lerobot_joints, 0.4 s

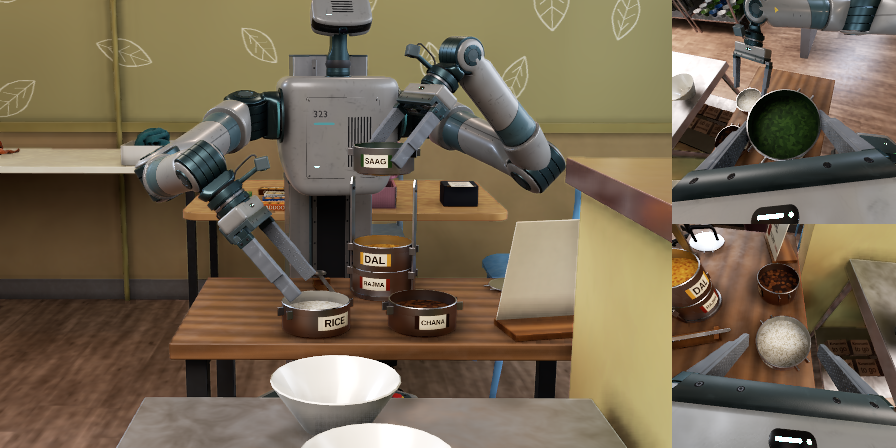R joints 74 30 -55 55 -84 77 -55, 829 -199 84, 21 62 -75, 95 -31 0, 128. L joints 75 20 -40 101 -96 94 -3, 633 -10 272, 18 -64 -75, -96 -26 0, 117. Torso joints 600. Base. Camera 2217 -369 464, -97 16 -20, 17 99 0
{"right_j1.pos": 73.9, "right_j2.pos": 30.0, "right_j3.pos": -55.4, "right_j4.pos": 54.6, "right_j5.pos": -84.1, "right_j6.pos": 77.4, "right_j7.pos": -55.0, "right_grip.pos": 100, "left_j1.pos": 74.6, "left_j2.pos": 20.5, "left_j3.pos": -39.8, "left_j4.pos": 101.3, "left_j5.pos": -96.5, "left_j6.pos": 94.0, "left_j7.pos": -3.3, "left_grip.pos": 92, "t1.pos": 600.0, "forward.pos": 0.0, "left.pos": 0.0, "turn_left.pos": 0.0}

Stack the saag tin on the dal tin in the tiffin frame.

{"right_j1.pos": 73.3, "right_j2.pos": 29.4, "right_j3.pos": -55.6, "right_j4.pos": 54.2, "right_j5.pos": -84.4, "right_j6.pos": 76.7, "right_j7.pos": -55.3, "right_grip.pos": 100, "left_j1.pos": 73.8, "left_j2.pos": 20.7, "left_j3.pos": -39.7, "left_j4.pos": 101.5, "left_j5.pos": -96.6, "left_j6.pos": 93.4, "left_j7.pos": -3.6, "left_grip.pos": 82, "t1.pos": 600.0, "forward.pos": 0.0, "left.pos": 0.0, "turn_left.pos": 0.0}
